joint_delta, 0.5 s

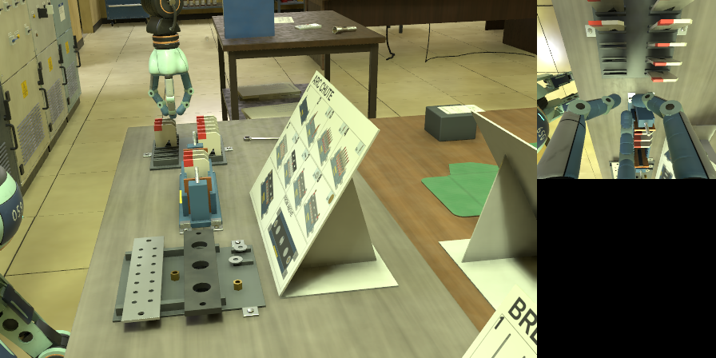R joints -25 21 109 -5 43 61, 407 196 146, 1 -1 -100, 85 -52 1, 20, tips 0 -18 146, 15 9 146, -16 9 146. Torso joints 283. Base. Camera 448 -1238 530, 12 92 -37, 99 -14 -3

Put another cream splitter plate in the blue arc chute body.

R377555433488522618499t500500500i500500500m500500500 B500500500
